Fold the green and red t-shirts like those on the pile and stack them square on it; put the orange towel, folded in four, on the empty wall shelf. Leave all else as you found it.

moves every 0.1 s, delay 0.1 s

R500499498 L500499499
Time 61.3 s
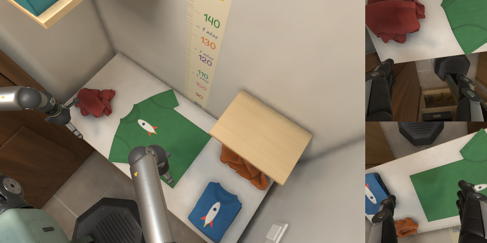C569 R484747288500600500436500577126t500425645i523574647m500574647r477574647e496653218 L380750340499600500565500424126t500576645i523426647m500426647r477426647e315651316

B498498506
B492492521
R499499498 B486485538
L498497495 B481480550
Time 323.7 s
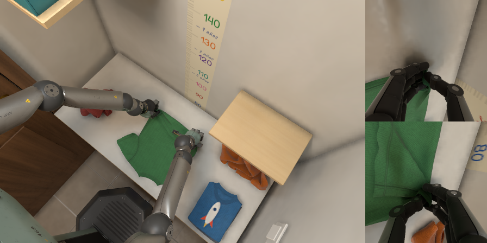C569 R525786333529588537536454581000t500496642i523502644m500512648r477501644e486696232 L470786375528588537554453570000t500505642i523497644m500487647r477497644e396669332

hold
R497491501 L498491500
R494482503501500499500 L496483501501500499500
R492473504503500498500 L495473503502500498500
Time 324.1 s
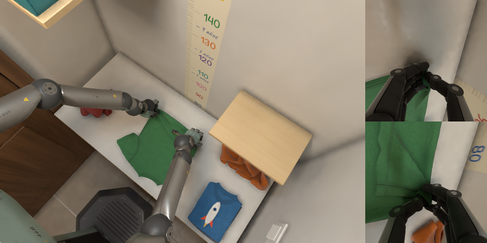C569 R524783334529588537536454581000t500496642i523502644m500512648r477501644e486697231 L469783375529588538554453570000t500505642i523497644m500487647r477497644e396667333

R489467505503500498500 L493467502503500497500
R489464505503501498500 L493463502503500497500
R491464504503501498500 L494464502503501498500
R493465503503500498500 L496465502503501498500
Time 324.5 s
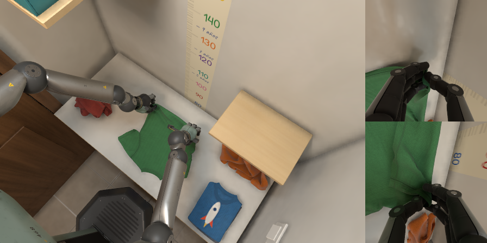C569 R520770336532585541535449579000t500496642i523502644m500512648r477501644e487699225 L467770377532585541552448567000t500505642i523497644m500487647r477497644e387658342

R494466500502500498500 L496465500502500498500
R493466496502500499500 L493466496
R491466492502500499500 L490467492501500499500e486478510
R488467487 L487466488502500499500
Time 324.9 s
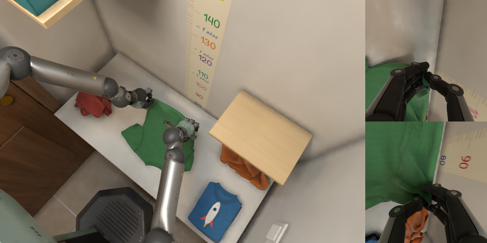C569 R517755336534583544534446577000t500496642i523502644m500512648r477502644e488700221 L464755376534583543551445566000t500505642i523497644m500487647r477497644e380648348

R487468485501500499500 L486468486502500499500
R488475487501500499500 L489475487
R492482490 L492482490
R496491495 L496491494500500500500
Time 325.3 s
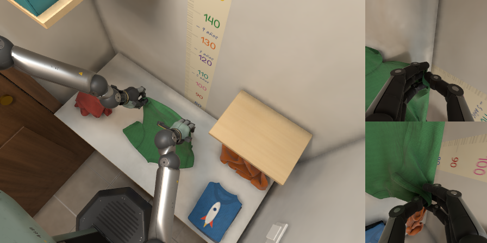C569 R511743330535582545533444576000t500496642i523502644m500512648r477501644e487703215 L459742371535582545551443564000t500505642i523497644m500487647r477497644e372640352

L499497498
hold
R500499499
hold
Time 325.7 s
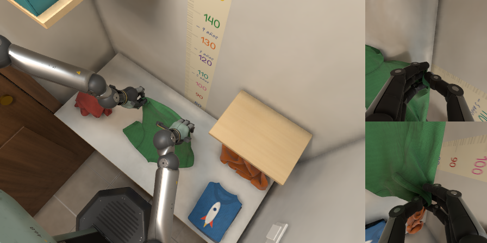C569 R511741330535582545533444576000t500496642i523502644m500512648r477501644e486703214 L459741371535582545551443565000t500505642i523497644m500487647r477497644e371639352

B498500500
B489502500
B475504500
B460506499
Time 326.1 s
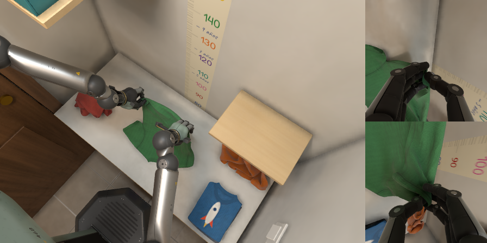C569 R510742328535582545533445576000t500496642i523502644m500512648r477502644e485703213 L457742369535582545551443565000t500505642i523497644m500487647r477497644e370638351

R495495494501500499500 B450507499
B446508499
B447508500
B455506500
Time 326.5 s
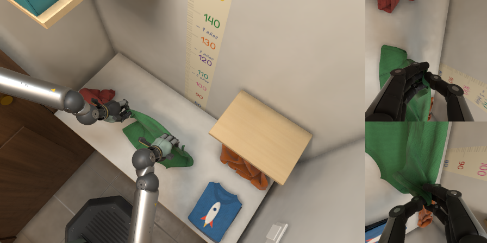C569 R492741311536582545533444576000t500496642i523502644m500512648r477501644e470703197 L440740352536582545551442564000t500505642i523497644m500487647r477497644e355638337

B468504499
B485502499
hold
hold
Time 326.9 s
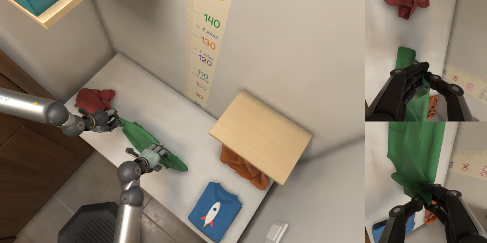C569 R484741303536582545533444576000t500496642i523502644m500512648r477501644e459703188 L432741344536582545551442564000t500505642i523497644m500487647r477497644e345639326

hold
hold
hold
hold
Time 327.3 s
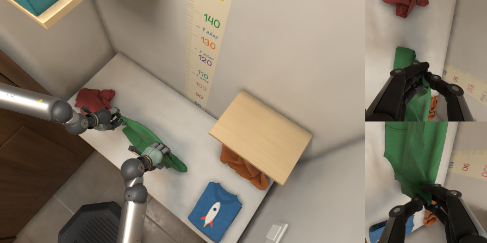C569 R486741304535582545533444576000t500496642i523502644m500512648r477501644e460703188 L433742345535582545551443564000t500505642i523497644m500487647r477497644e345639327

hold
hold
hold
hold
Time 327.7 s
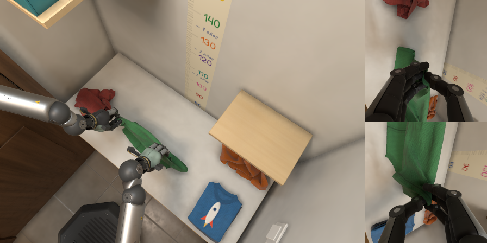C569 R485741304536582545533444576000t500496642i523502644m500512648r477501644e460703188 L433741345536582545551443564000t500505642i523497644m500487647r477497644e345639327

hold
R498498496 L498498497
R496500491498500501500 L495499491498500501500
R493502484496500503500 L492501484496500503500
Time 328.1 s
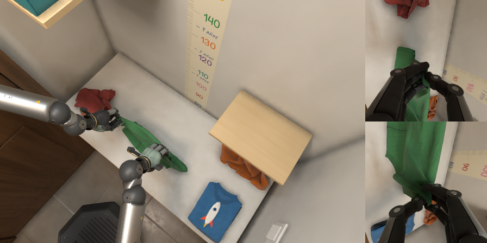C569 R485741303535582545533444576000t500496642i523502644m500512648r477501644e460703187 L432741344535582545551443565000t500505642i523497644m500487647r477497644e345639327

R488504476494500505500 L489504476494500505500
R484506470492500506500 L486507469492500507500
R483509468491500507500 L484509467491500507500
R484511469491500507500 L483510469491500507500
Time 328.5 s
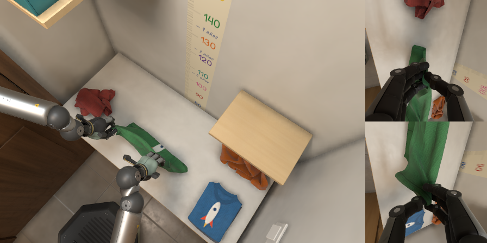C569 R479744292528589536537455581000t500496642i523502644m500512648r477501644e450708184 L427744333528589536555454570000t500505642i523497644m500487647r477497644e345639327

R484512471491500507500 L483512472492500507500
R483513472491500507500 L483513472491500507500e507503498
R483514475492500506500 L483514474492500507500e506505498
R483515476492500505500 L483515476493500506500e503508498
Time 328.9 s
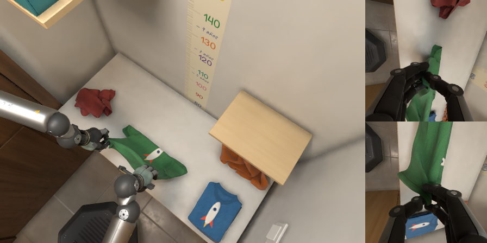C569 R472750280518595524541470586000t500496642i523502644m500512648r477501644e435712183 L419750320519595524559470575000t500505642i523497644m500487648r477497644e346641326

R483518477494500505500 L483518476494500505500
R483520477495500504500 L483520477495500504500
R483523478495500503500 L483522478495500504500
R484525479495501503500 L484525479495500504500
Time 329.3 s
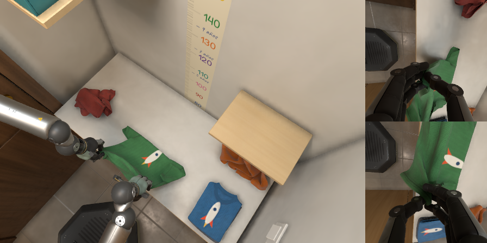C569 R464758270512598516542481589000t500496642i523502644m500512648r477501644e428713179 L412758310512598515561481577000t500505642i523497644m500487648r477497644e347646325

R485527480495501504500 L485527480496500503500
R486527482496500504500 L486527482496500503500
R489523485497499503500 L489523485496500503500
R492517489497500502500 L492517489497500502500
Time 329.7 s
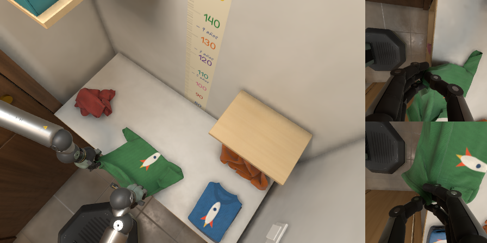C569 R458770261507599509544489589000t500496642i523502644m500512648r477501644e425714173 L405771302507599508561489578000t500504642i523497644m500487648r477497644e347653323

R496508495 L496508494i500501500
hold
Lt500493497
R500499499
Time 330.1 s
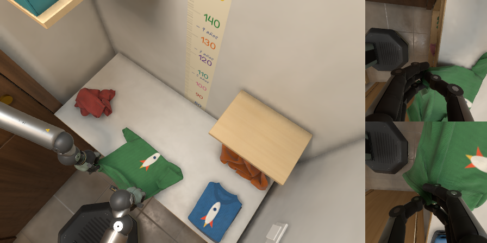C569 R456774259506600507544492589000t500496642i523502644m500512648r477501644e425714171 L404774300505600507562491578000t500504642i523498644m500487648r477497644e347656322

hold
Lr500501500
hold
hold
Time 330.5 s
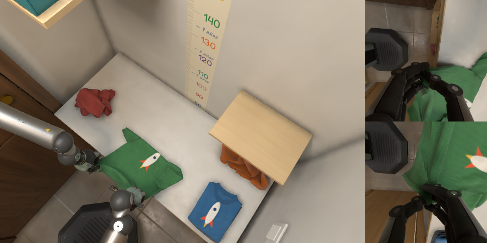C569 R456774259506600507544492589000t500496642i523502644m500512648r477501644e425714171 L404774300506600507562491578000t500504642i523498644m500487648r477497644e347656322

Lm500512496
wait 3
R503491503502500499500 L503491503502500499500
R507482508503500498500 L507482508503500498500
R512473515504500497500 L512473514504500497500
R515467520506500495500 L515468519506500496500e501479506
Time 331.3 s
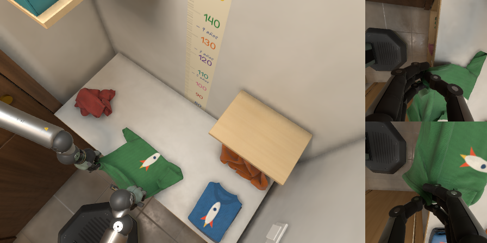C569 R458770261507599509544489589000t500496642i523502644m500512648r477501644e425714172 L406770302507599509561489578000t500504643i523498644m500487648r477497644e347654323

R517465522506500495500 L518465523507500495500e501477506
R519466523506500495500 L518466523506500495500e499480505
R519469524506500495500 L519468523506500495500e500482504
R519471523507500495500 L519471524506500495500e501483503
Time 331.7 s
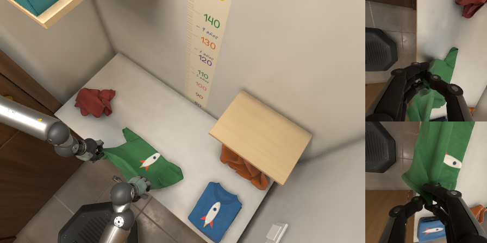C569 R465756271514597518543478588000t500496642i523502644m500512648r477501644e429713178 L413756312514597518560477577000t500504643i523498644m500487648r477497644e346645326

R521472525507500495500 L520473526507500495500
R521475525506500495500 L520475525507500495500
R521476527507500494500 L522475526507500494500
R522476528508500494500 L523476528508500494500
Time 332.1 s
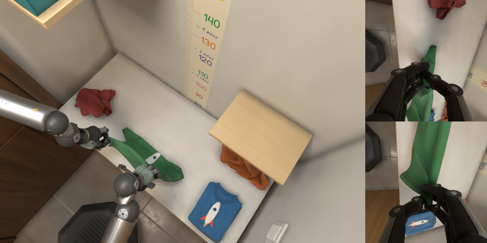C569 R475744283521594527541467585000t500496642i523502644m500512648r477501644e436711185 L422744324521594527558466574000t500504643i523498644m500487648r477497644e347638327

R523477528508500494500 L523478529508499494500
R524477530508500494500 L525478530508500494500
R525481530508500494500 L525480530507500494500e507493499
R525484531508499494500 L525484531507500494500e511494497
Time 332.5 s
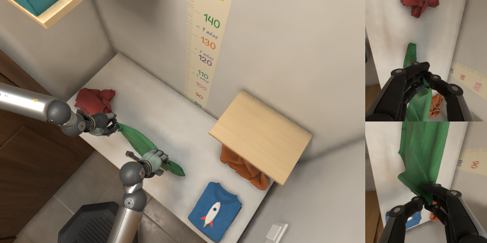C569 R485734297530588537537454580000t500496642i523502644m500512648r477501644e448707192 L433734338529588537554452569000t500504643i523498644m500487648r477497644e348635327

R526489532508499494500 L525490532508500494500t500492496
R525494532507500495500e530480515 L525494531508500494500
R524497532507500495500 L525497532507500495500
R526498532507500495500 L525499533506500495500
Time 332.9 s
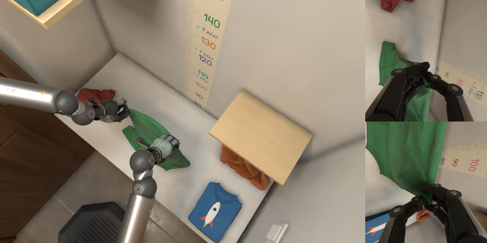C569 R497729311536581546532442575000t500496642i523502644m500512648r477501644e460700198 L445729352536581547550441563000t500504643i523498644m500487648r477497644e352634326

R526500533506500495500 L526500533506500495500
R525499532506500496500 L525500532506500495500
R519499526505500497500 L520499525505500496500
R513500517504500497500 L513500517503500497500
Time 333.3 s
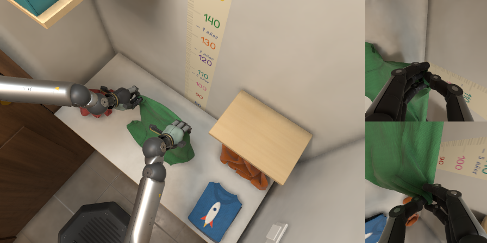C569 R509729327542574553528434570000t500496642i523502644m500512648r477501644e468691207 L457729368542573554545432558000t500504643i523498644m500487648r477497644e360637323

R502503504501499499500 L503502504501500499500
R493507492499499501500 L494507491499500501500
R486511483497500503500 L487512482497500502500
R484516478495500504500 L483516479495500503500
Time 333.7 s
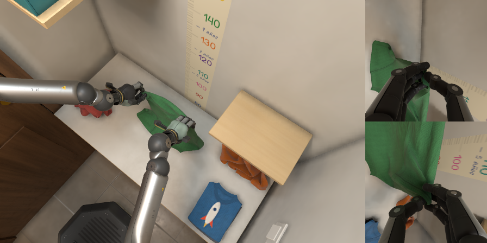C569 R511731330543572555527432568000t500496642i523502644m500512648r477501644e468689209 L459731371543572555545431557000t500504643i523498644m500487648r477497644e362640322

R483518478495500504500 L482518478495500504500
R483518479495500504500 L483518478495500504500e498504500
R483519478495500504500 L483518477495500504500e499503500
R484518478495500504500 L483517478495500504500
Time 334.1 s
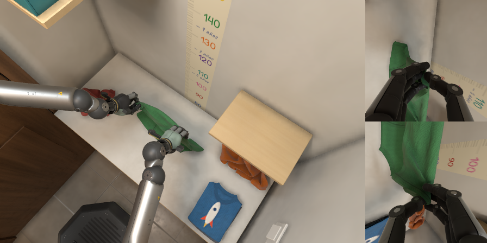C569 R504739321538578549531439573000t500496642i523502644m500512648r477501644e465695203 L452739361539578549548438562000t500504643i523498644m500487648r477497644e359641323

R483518477495500504500 L482517478495500505500
R483517478495500504500 L483516478495500504500r500501500
R483518478495500504500 L483518477494500504500
R482517477494500504500 L483518478494500505500
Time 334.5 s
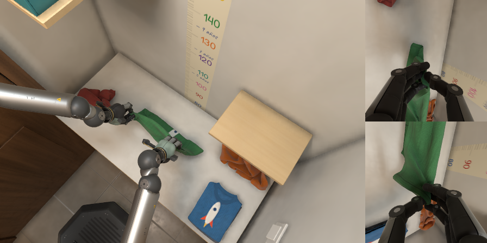C569 R497747311533584543534447578000t500496642i523502644m500512648r477501644e461700197 L445747352534584543552445566000t500504643i523498644m500487648r477497644e357643323

R481517476492500505500 L481516476493500506500i500501500
R480516474491501507500 L479516474491500507500
R479515473491500507500 L479516473491500507500
R478516472491500507500 L479515473491500507500
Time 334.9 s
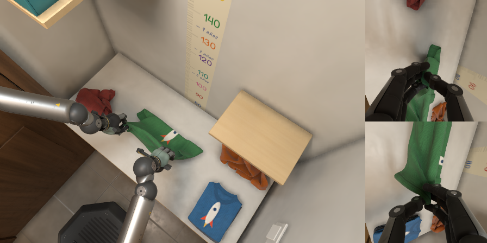C569 R489755301526591533538459583000t500496642i523502644m500513648r477501644e454704194 L436755341526591533556458571000t500504643i523498644m500487648r477497644e355646323

R480517473490500508500 L479516474490500508500
R482517477490500508500 L482517476490500508500
R486518483491500507500 L487518482491500507500
R491521488491500507500 L491520488491500507500
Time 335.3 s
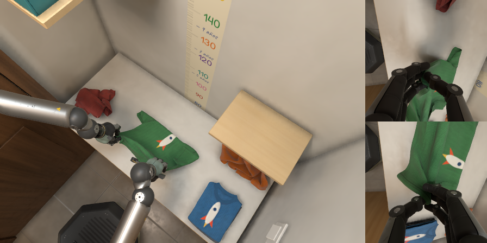C569 R480763289515597520542475587000t500496642i523502644m500513648r477501644e444708193 L427763330516597520559475576000t500504643i523499644m500487648r477497644e355650322

R496523494492500506500 L496523494493500506500
R500525500494500504500 L500526500495500505500
R503529504496500503500 L504530504496501503500
R505530507497500503500 L506531506496501503500
